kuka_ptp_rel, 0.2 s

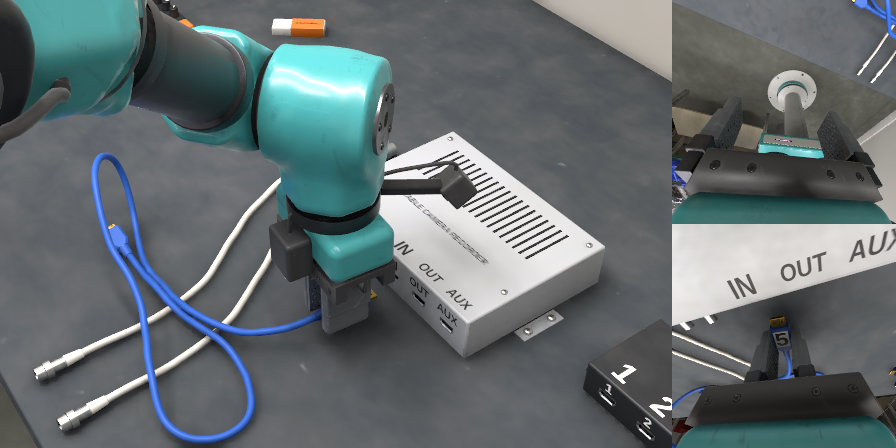R joints -9 58 80 -27 49 44, 741 -157 29, 0 0 -100, -27 -96 0, 19. L joints -18 21 115 -24 53 34, 530 191 245, 0 0 -100, 0 -100 0, 94. Camera 346 -564 618, 52 54 -67, 71 -71 -2

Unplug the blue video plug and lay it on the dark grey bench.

R: PTP_REL {A1 0.16, A2 -0.46, A3 0.85, A4 0.35, A5 -0.51, A6 1.74}
R: GRIP(0.2)
